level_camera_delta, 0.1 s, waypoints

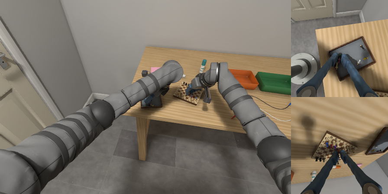R 246 581 614, -20 86 46, -97 -9 -24, 4. L 16 592 561, -37 90 21, 50 1 87, 12. Camera 629, 0 71 70, 100 0 0

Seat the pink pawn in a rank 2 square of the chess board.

R500508500500500501501 L500512498503493504500
